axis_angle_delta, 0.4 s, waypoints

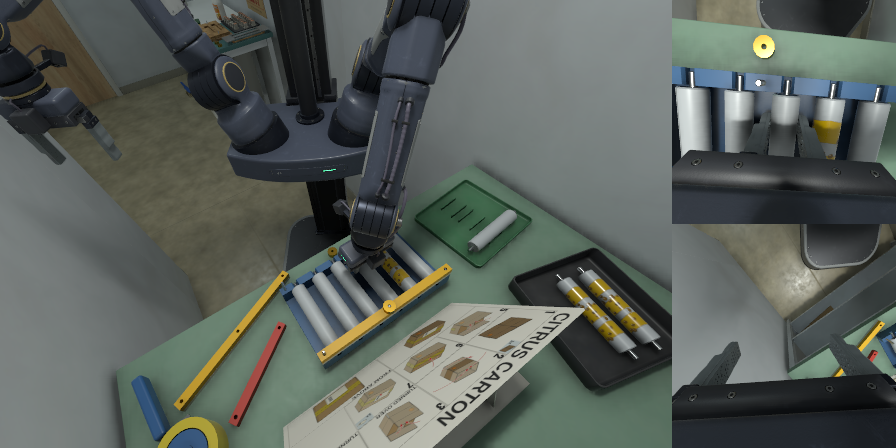R 341 -392 1129, 0 0 -100, 0 100 0, 110. L 436 136 839, -18 -11 -98, -55 83 1, 31. Base. Camera 810 135 1454, -63 -8 -78, -1 100 -9

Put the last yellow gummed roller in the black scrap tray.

right position: 0.0 0.0 0.0; rotation: -0.46 -0.89 -0.01 0.1
left position: 0.0 0.0 1.1; rotation: -0.76 -0.53 -0.38 0.1; gripper: 4.6
base: 0.0 0.0 0.0
